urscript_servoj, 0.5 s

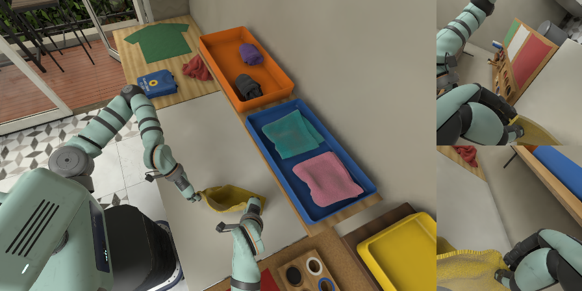R joints 81 58 -53 104 91 -69 41, 580 -90 981, 11 10 -99, 73 67 15, 0, tips 16 35 103, 17 49 105, 3 47 104. L joints 90 64 -64 135 83 -62 37, 420 30 979, 32 -5 -95, -23 97 -13, 0, tips 14 -34 104, 20 -48 105, 4 -46 104. Torso joints 182. Base. Camera 405 -198 1696, 21 46 -86, 92 -39 1
servoj([1.4120, 1.0162, -0.9176, 1.8125, 1.5877, -1.2025, 0.7210]) # right
rq_move(254) # right
set_thumb([0.016, 0.035, 0.103]) # right
set_index([0.017, 0.049, 0.105]) # right
set_middle([0.003, 0.047, 0.104]) # right
servoj([1.5721, 1.1110, -1.1191, 2.3582, 1.4508, -1.0898, 0.6396]) # left
rq_move(254) # left
set_thumb([0.014, -0.034, 0.104]) # left
set_index([0.020, -0.048, 0.105]) # left
set_middle([0.004, -0.046, 0.104]) # left
set_torso([0.182])
set_base([0.000, 0.000, 0.0000])

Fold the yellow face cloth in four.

servoj([1.3455, 0.9503, -0.9393, 1.7103, 1.5783, -1.1623, 0.6376]) # right
rq_move(255) # right
set_thumb([0.015, 0.050, 0.096]) # right
set_index([0.016, 0.035, 0.100]) # right
set_middle([0.004, 0.043, 0.102]) # right
servoj([1.4835, 1.0741, -1.1493, 2.2837, 1.4257, -1.0369, 0.5544]) # left
rq_move(255) # left
set_thumb([0.015, -0.053, 0.095]) # left
set_index([0.017, -0.034, 0.099]) # left
set_middle([0.003, -0.041, 0.102]) # left
set_torso([0.233])
set_base([0.000, 0.000, -0.0002])
